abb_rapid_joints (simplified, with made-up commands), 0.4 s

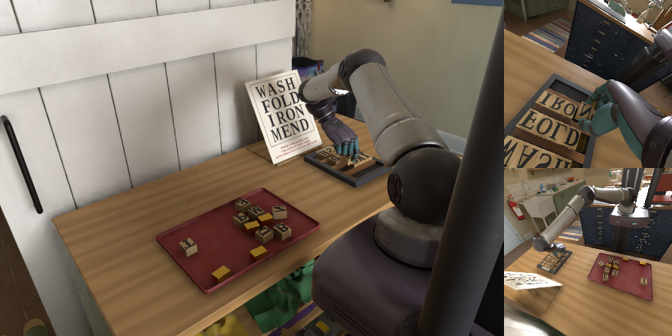R joints 34 77 12 38 143 -97 -16, 512 -390 62, -2 -22 -97, -100 4 1, 18, tips 15 24 124, 16 70 125, 6 45 63, -10 43 56, -22 42 51. Torso joints 747. Base. Camera -162 501 636, 70 -52 -49, -62 -79 -3
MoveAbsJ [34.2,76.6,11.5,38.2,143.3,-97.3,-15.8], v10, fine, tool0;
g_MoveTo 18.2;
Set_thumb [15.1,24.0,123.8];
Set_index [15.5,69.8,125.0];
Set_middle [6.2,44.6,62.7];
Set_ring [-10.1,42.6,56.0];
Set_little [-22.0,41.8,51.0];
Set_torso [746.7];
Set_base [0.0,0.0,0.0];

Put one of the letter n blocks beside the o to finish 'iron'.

MoveAbsJ [35.3,74.1,12.4,43.7,143.8,-91.8,-13.4], v60, fine, tool0;
g_MoveTo 3.0;
Set_thumb [15.9,36.0,121.1];
Set_index [17.2,56.3,121.9];
Set_middle [6.2,44.6,62.6];
Set_ring [-10.6,42.1,56.4];
Set_little [-21.6,41.8,51.2];
Set_base [-0.1,-0.2,0.0];
